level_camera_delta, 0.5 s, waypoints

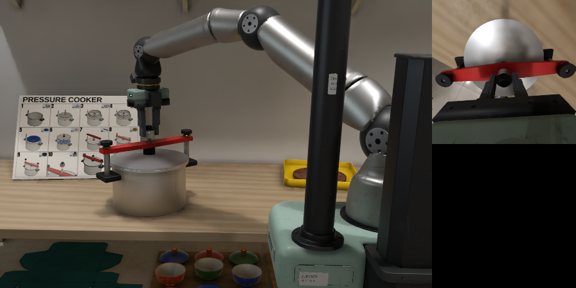R -184 280 1310, 0 100 0, 78 0 63, 31. Base. Camera 498, 0 23 97, 100 -2 0

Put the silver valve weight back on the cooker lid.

R500501500500500500517 B500500500
